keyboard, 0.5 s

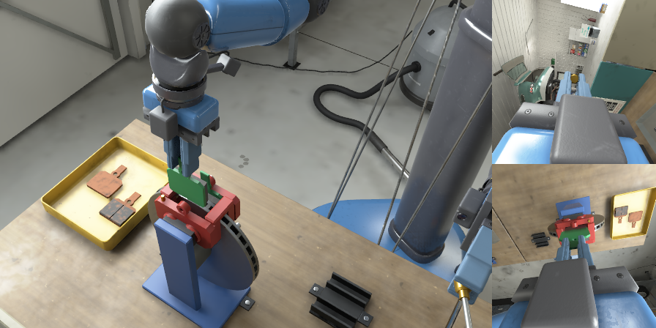R -94 581 529, -5 100 -7, -82 -1 57, 17. L 233 500 283, -60 0 -80, 0 100 0, 14. Base. Camera 1727, 0 74 67, 100 0 0

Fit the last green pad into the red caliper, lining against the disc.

R> a2 f21 s2 l1 x17 L> x14
